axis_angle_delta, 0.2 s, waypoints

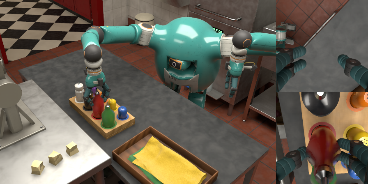R 621 -279 122, 0 0 -100, -87 50 0, 44, tips 0 -30 145, 12 31 146, -12 31 146. L 437 268 185, 1 0 -100, 98 17 1, 49, tips 0 34 145, 12 -33 146, -12 -33 146. Base. Camera 1552 228 902, -78 -26 -57, -33 95 0

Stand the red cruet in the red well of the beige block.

right position: 0.0 0.0 -0.3; rotation: 0.67 -0.74 -0.07 0.1; gripper: 2.9; thumb: 0.0 2.1 -0.6; index: 0.0 -1.7 -0.4; middle: 0.0 -1.7 -0.4
left position: 0.0 0.0 0.0; gripper: 4.9; thumb: 0.0 -0.1 0.0; index: 0.0 0.1 0.0; middle: 0.0 0.0 0.0
base: 0.0 0.0 0.0
